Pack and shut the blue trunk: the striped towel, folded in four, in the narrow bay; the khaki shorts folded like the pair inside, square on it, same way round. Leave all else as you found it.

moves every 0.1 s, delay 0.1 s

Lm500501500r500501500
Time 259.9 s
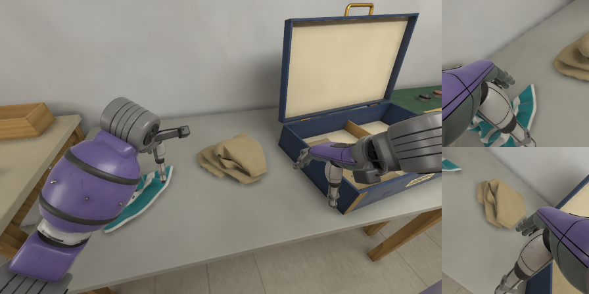C540 R555588319500600500468500595096t515488623i521606624m504606625r487607622e609491261 L458592339500600500532500405096t515512623i521394624m504394625r487393622e430583262 E481540

R493499503t500503501i500498501m500499500r500498500 L492498493t500497501i500502501r500502500e486497495
R481498507t500508502i500496501m500497500r500496500 L479495481t500492502i500504501m500502500r500504500e471497487
R472498510t500501500i500499500m500499500r500497500 L469493473t500499500i500501500m500501500e468501480
R470498511t500511503i500494502m500495501r500497500 L467494471t500489503i500506502m500506501r500503500
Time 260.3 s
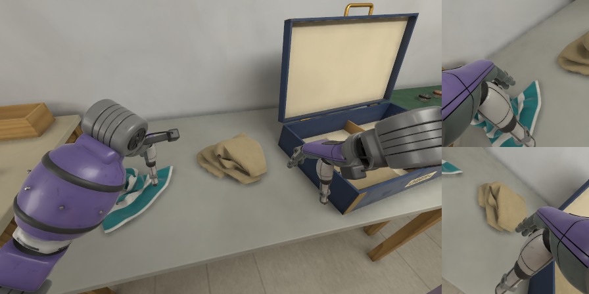C540 R549588321500600500468500595096t515493624i521602625m504604625r488604622e608493264 L452591334500600500532501405096t515507624i521398625m504395625r488396622e424582260 E481540

R472497511t500499500i500498500m500497500r500498500 L469493472t500501500i500502500m500503500r500502500
R472498510t500503501i500497501m500499500r500497500 L469493472t500497501i500503501m500501500r500503500
R472498510t500509501i500494501m500499500e480498527 L469493472t500491501i500506501m500501500
R472497511t500500499i500502499m500497500r500498500 L468493472t500500499i500498499m500503500r500502500
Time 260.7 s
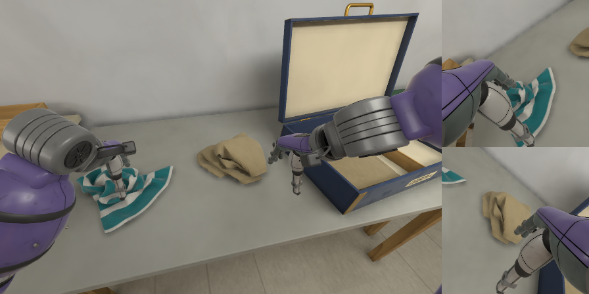C540 R537587325500600500468500595089t515495625i521597627m504602626r488601622e604497277 L438588321500600501532501405089t515505625i521403627m504398626r488400622e413584249 E481540

R471497510t500499499m500496500r500497500 L468493473t500501499m500504500r500503500
R472497510t500496499i500506498m500496500r500497500 L469493473t500504499i500494498m500504500e471490470
R471497511t500501499i500505498m500496500r500496500 L468493472t500499499i500495498m500504500r500503500e467484465
R471497511i500504498m500496500e477501520 L468493471i500496498r500503500e467480461
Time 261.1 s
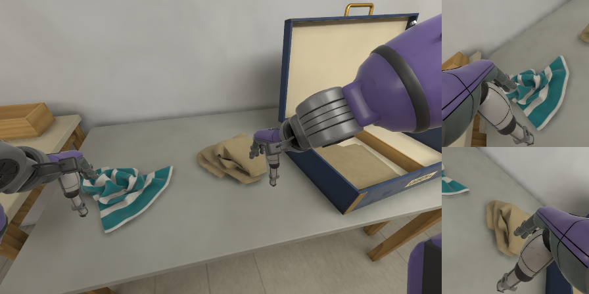C540 R524585330500600500468500595084t515497625i521595627m504598626r488597622e592493287 L424585309500600500532500405085t515503625i521405627m504403626r488403622e402582237 E481540

R471498510t500503500i500500499m500496500r500497500e484510519 L469493472t500497500i500500499m500504500r500503500e471479460
R472498510t500507501i500503499e486514519 L469493472t500493501i500497499r500503500e477481459
R472498511t501517501i500498500m500495500r500498500e485514518 L469493472t500483501i500502500m500505500
R471497511t500502500i501507498m500497500r500497500e484514518 L468493472t500498500i501494498m500503500r500503500
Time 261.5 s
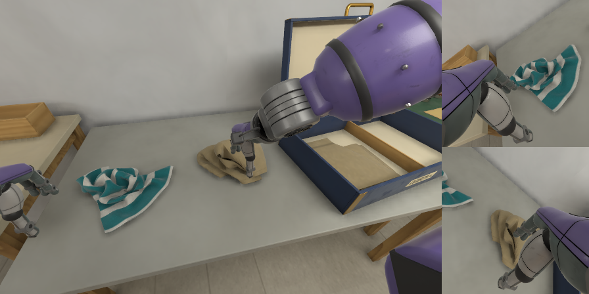C540 R510584335500600500468500595071t515506625i520592628m504593626r488594622e581497298 L409581295500600500532500405072t515494625i520408628m504408626r488406621e388572214 E481540

R471497510t500499499i501501498m500497500r500496500e484515517 L468493472t500501499i501499498m500503500r500504500
R472497510e484516516 L469493472
R480499508i500498498e489512511 L477495479i500501498
Rt500504500i500504499m500498500e495505504 L490498492t500496500i500495499m500502500
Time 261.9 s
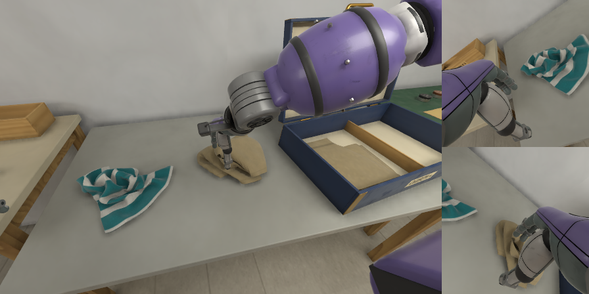C540 R499583339500600500468500595071t515505624i521592626m504590626r488590622e576502304 L397578285500600500532500405071t515495624i521408626m504410626r488410621e385566200 E481540

R499500501t500510500i500501500m500496499 Lt500490500i500499500m500504499
Rt500499500i500499500m500500499 Lt500501500i500501500m500500499
Rm500501500 Lm500499500
E510509
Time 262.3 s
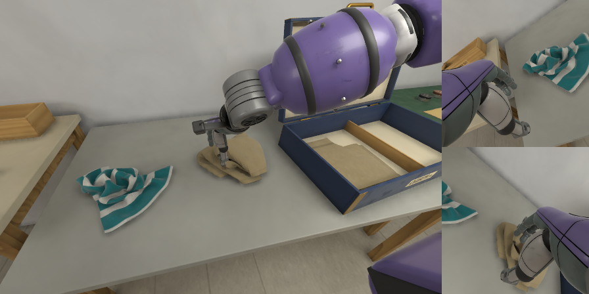C540 R498583340500600500468500595066t515509625i521592626m504588625r488590622e574503304 L396578284500600500532500405067t515491625i521407626m504412625r488410621e385565197 E481540

Ri500498500 Li500502500 E533531
Rt500503500i500501500m500499500 Li500502499 E560555
Rt500509500i500498500m500497500 E573568
Rt501515500i500495501m500496500 Lt500496500i500499500m500501500 E563558
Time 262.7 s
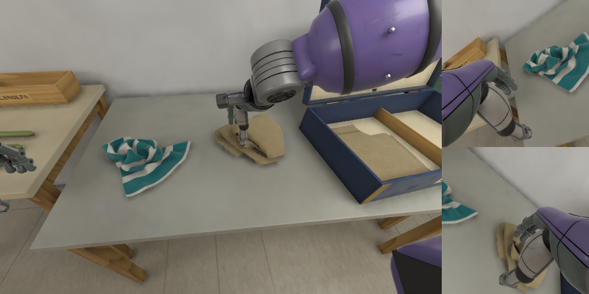C549 R516580340500600500483500599069t515506624i521591626m504589625r488590622e585500293 L406575300500600500517500401070t515495624i521410626m504411625r488410621e381562216 E490549

Ri500493500 Lt500490500i500502501m500503500
Ri500493500 Lt501485500i500506501m500504500
Ri500494499 Lt501487499i500508500
Li500508500
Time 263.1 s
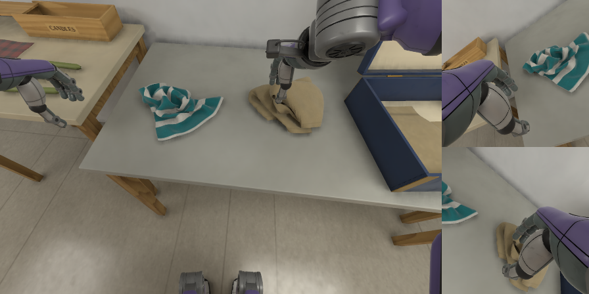C558 R534577337500600500500500600050t516520624i521584626m504585625r488590622e595497279 L419572317500600500500500400056t516484625i521414626m504414625r488410621e381559239 E500558

Lt500497500
Li500503500
hold
Rt499492500i500501500m500497500r500492500 Lt499509500i500499499m500503500r500508500
Rt499486500i500507500m500502500r500498500 Lt499514500i500493499m500498500r500502500
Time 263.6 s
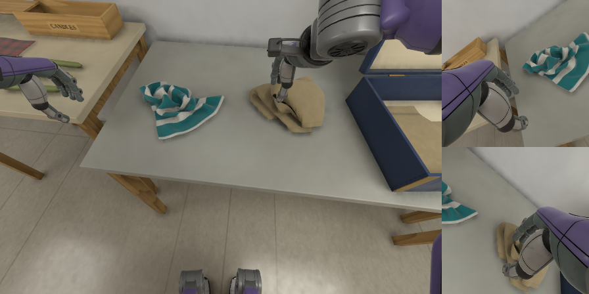C558 R535577337500600500500500600049t516519624i521581626m504585625r488589622e595497279 L420572318500600500500500400048t516481624i521420626m504415625r488412621e381559239 E500558

Rt499485500i500508500m500505500r500501500 Lt499515500i500491500m500495500r500498500 B501503500
Ri500507500 B502510500
B504518500
Rt500499500 L497501500 B506524500
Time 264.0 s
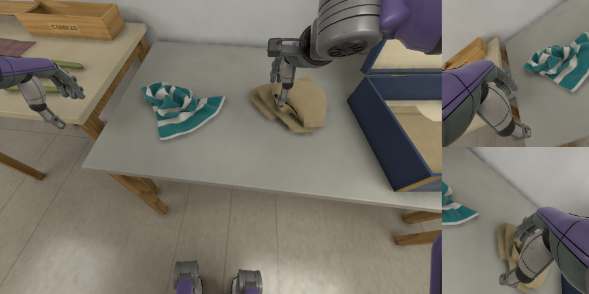C558 R534577337500600500500500600069t515505625i521589626m504589625r488589622e596497279 L420572318500600500500500400069t515495624i521411626m504411625r488410622e381559239 E500558

B508528500
B508531501
B508532501
B508532500
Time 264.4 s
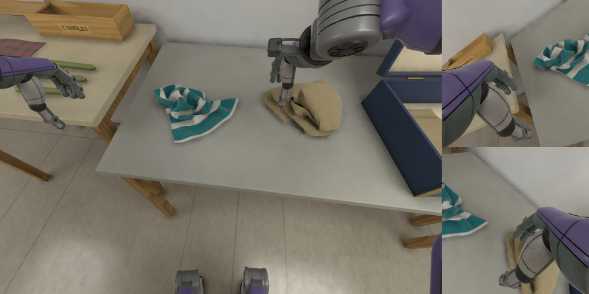C558 R535577337500600500500500600070t515504625i521589626m504589625r488589622e595497279 L420572318500600500500500400070t515495624i521411626m504411625r488410622e381559239 E500558

B507529500
B506525500
B505519500
B503512500
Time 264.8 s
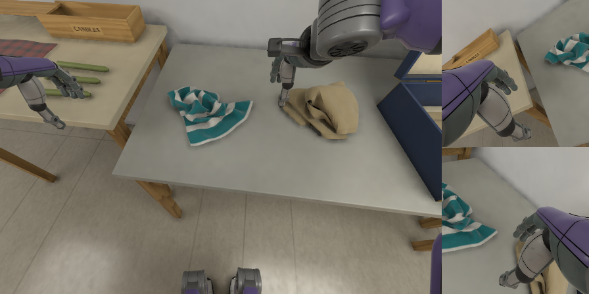C558 R535577337500600500500500600070t515504625i521589626m504589625r488589622e596497279 L420572318500600500500500400070t515495624i521411626m504411625r488410622e381559239 E500558

hold
hold
hold
hold
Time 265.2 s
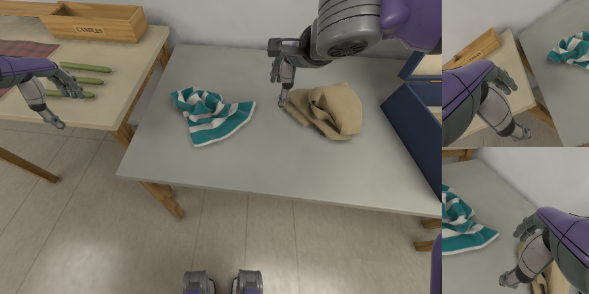C558 R535577337500600500500500600070t515504625i521589626m504589625r488589622e595497279 L420572318500600500500500400070t515495624i521411626m504411625r488410622e380559239 E500558

hold
hold
hold
hold
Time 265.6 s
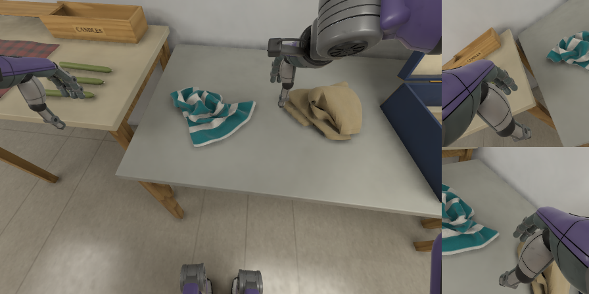C558 R535577337500600500500500600070t515504625i521589626m504589625r488589622e595497279 L420572318500600500500500400070t515495624i521411626m504411625r488410622e381559239 E500558

hold
R502499501
R506498502
R511497504501501501500e506497493
R515496505502501501500e508495490
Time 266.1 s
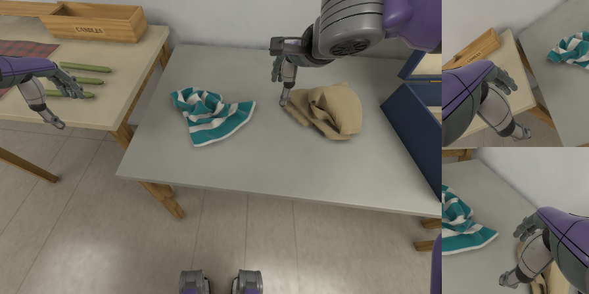C558 R536576338500600500500500600070t515504625i521589626m504589625r488589622e596497278 L420572318500600500500500400070t515495624i521411626m504411625r488410622e381559239 E500558

R519494506502500501500e510495487
R523493507503500502500e512495484
R527491508503501503500e514495481
R530490507504501503500e515496479
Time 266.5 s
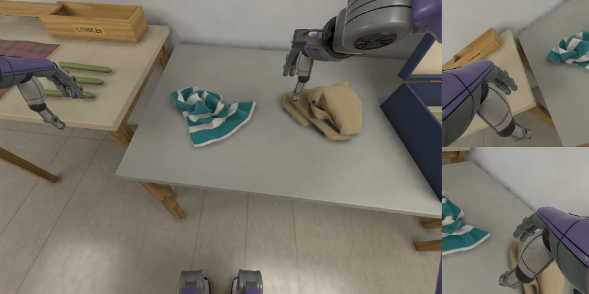C558 R544574340498600503501497600070t515504625i521589626m504589625r488589622e600495273 L420572318500600500500500400070t515495624i521411626m504411625r488410622e381559239 E500558

R533490506504501504500e517498476
R536489505505501505500e518500473
R537489504506501505500e519502471
R537490502507500506500e519506470
